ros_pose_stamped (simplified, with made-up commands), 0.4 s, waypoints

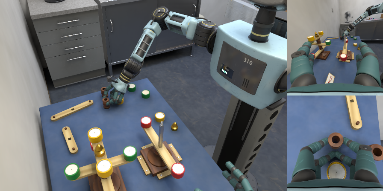R 506 -397 30, 66 0 -76, -1 -100 0, 27, tips 19 -20 130, 19 23 131, -19 5 125, -19 -5 125. L 497 277 259, 16 -99 -7, -98 -15 -13, 112, tips 19 66 131, 19 -66 131, -19 -66 131, -19 66 131. Base. Camera 802 441 808, -39 -65 -65, -85 52 -1
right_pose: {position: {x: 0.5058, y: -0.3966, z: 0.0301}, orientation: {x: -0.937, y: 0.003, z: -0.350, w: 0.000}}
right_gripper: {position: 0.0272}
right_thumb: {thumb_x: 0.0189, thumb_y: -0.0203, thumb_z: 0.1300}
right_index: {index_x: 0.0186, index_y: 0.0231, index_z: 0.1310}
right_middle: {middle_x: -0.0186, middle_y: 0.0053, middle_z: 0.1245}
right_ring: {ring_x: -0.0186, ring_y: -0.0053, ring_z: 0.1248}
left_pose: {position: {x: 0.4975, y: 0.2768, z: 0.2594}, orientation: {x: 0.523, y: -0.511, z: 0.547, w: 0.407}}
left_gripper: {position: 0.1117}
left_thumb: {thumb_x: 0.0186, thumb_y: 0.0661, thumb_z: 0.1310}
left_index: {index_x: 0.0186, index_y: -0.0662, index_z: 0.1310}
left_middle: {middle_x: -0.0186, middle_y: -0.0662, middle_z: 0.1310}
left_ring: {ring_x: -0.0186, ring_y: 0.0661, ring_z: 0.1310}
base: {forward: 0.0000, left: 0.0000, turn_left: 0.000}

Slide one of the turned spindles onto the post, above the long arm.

right_pose: {position: {x: 0.5048, y: -0.3854, z: 0.0477}, orientation: {x: -0.937, y: 0.004, z: -0.349, w: 0.000}}
right_gripper: {position: 0.0122}
right_thumb: {thumb_x: 0.0190, thumb_y: 0.0020, thumb_z: 0.1208}
right_index: {index_x: 0.0186, index_y: -0.0128, index_z: 0.1130}
right_middle: {middle_x: -0.0186, middle_y: -0.0099, middle_z: 0.1166}
right_ring: {ring_x: -0.0186, ring_y: 0.0108, ring_z: 0.1157}
left_pose: {position: {x: 0.4974, y: 0.2770, z: 0.2595}, orientation: {x: 0.523, y: -0.511, z: 0.547, w: 0.407}}
base: {forward: 0.0000, left: 0.0001, turn_left: 0.000}
